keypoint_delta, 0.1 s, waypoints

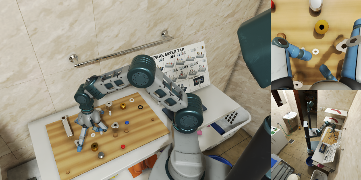R -207 871 651, 0 100 0, -95 0 32, 33, tips 0 -26 127, 124 0 138, 0 26 128, -124 0 138. Base. Camera 916, 1 67 74, 100 -2 0

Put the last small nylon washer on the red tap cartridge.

R500530500t500500500i500500500m500500500r500500500 B501500500
